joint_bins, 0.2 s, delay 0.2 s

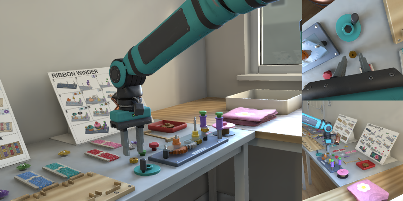R joints 2 0 115 0 65 8, 623 -20 40, 0 0 -100, 18 98 0, 35. Camera -60 538 311, 72 -68 -15, -69 -72 -6

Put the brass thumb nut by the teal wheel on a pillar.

128 129 131 128 123 128 82
